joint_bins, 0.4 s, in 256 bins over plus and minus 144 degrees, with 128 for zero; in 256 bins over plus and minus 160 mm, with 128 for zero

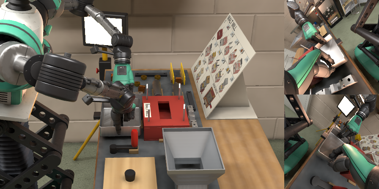R joints -57 127 40 126 114 -25 -45, 353 -94 52, 1 0 -100, 0 100 0, 0, tips 16 43 123, 24 54 125, 8 54 125, -10 42 56, -22 42 51. L joints 75 64 -87 127 91 -49 -35, 351 91 55, 0 0 -100, 0 100 0, 0, tips 14 -43 123, 23 -55 125, 6 -55 125, -10 -43 56, -22 -42 51. Torso joints 215. Base. Camera 385 -1299 858, 3 87 -49, 100 -4 0

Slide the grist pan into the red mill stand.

127 128 128 127 128 128 127 0 128 128 128 128 128 128 128 128 128 128 128 128 128 128 128 128 128 128 128 127 128 129 1 128 128 128 128 130 127 128 128 128 128 128 128 128 128 128 128 128 128 128
